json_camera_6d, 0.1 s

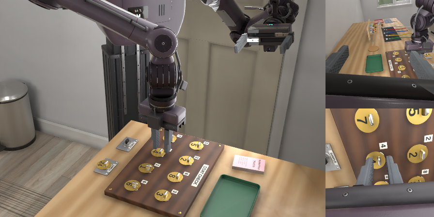R -2 97 1066, -1 86 51, 87 26 -42, 23. L 253 -157 1064, -47 51 -72, -86 -8 50, 110. Base. Camera 1518, 1 -86 -51
{"right": {"position": [-0.002, 0.097, 1.066], "rotation": [0.494, -0.440, 0.750, 0.870, 0.255, -0.423], "gripper": 0.023}, "left": {"position": [0.253, -0.157, 1.064], "rotation": [-0.199, -0.858, -0.474, -0.860, -0.080, 0.505], "gripper": 0.110}, "base": [0.000, 0.000, 0.000]}

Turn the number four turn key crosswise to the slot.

{"right": {"position": [-0.002, 0.103, 1.070], "rotation": [0.424, -0.459, 0.781, 0.906, 0.221, -0.362], "gripper": 0.000}, "left": {"position": [0.253, -0.157, 1.065], "rotation": [-0.201, -0.858, -0.473, -0.859, -0.078, 0.506], "gripper": 0.110}, "base": [0.000, 0.000, 0.000]}
